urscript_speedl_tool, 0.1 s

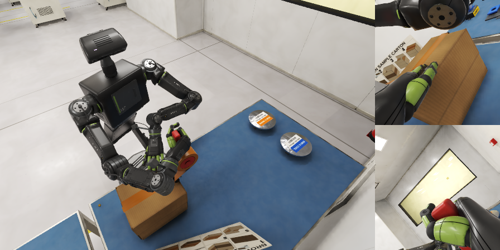R -71 580 506, -29 -2 96, 92 -28 28, 0, tips 54 68 90, 19 33 75, 6 32 75, -8 27 74, -18 27 75. L -200 880 532, 1 98 -19, -4 19 98, 30, tips 55 -104 74, 27 -143 97, 4 -154 102, -18 -145 97, -40 -123 85. Base. Camera 1851, -2 75 66, 100 3 0

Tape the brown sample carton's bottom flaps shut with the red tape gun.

speedl(in_tool([0.001, -0.011, -0.005, 0.00, 0.00, 0.00]), a=5) # right
rq_move(255) # right
set_thumb([0.000, 0.000, 0.000]) # right
set_index([0.000, 0.000, 0.000]) # right
set_middle([0.000, 0.000, 0.000]) # right
set_ring([0.000, 0.000, 0.000]) # right
set_little([0.000, 0.000, 0.000]) # right
speedl(in_tool([0.000, 0.000, 0.000, 0.00, 0.00, 0.00]), a=5) # left
rq_move(215) # left
set_thumb([0.000, 0.000, 0.000]) # left
set_index([0.000, 0.000, 0.000]) # left
set_middle([0.000, 0.000, 0.000]) # left
set_ring([0.000, 0.000, 0.000]) # left
set_little([0.000, 0.000, 0.000]) # left
set_base([0.000, 0.000, 0.00])
